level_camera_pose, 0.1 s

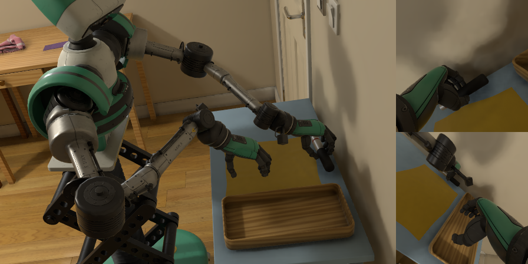R 7 779 949, 0 100 1, 99 0 14, 60, tips 15 10 124, 21 84 126, 4 85 125, -12 85 122, -28 87 109. L 241 870 1098, 30 95 1, -95 30 -5, 25, tips 15 -26 124, 21 -65 125, 4 -66 125, -13 -63 122, -28 -63 109. Base. Camera 1673, -9 55 83, 99 16 0
R502695487500600501599500514060t500500500i500500500m500500500r500500500l500500500 L560717525530595501405530495025t500500500i500500500m500500500r500500500l500500500 B500500500

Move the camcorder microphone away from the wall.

L557714525530595501405530495010t501486496i500508498m500503499r500502500
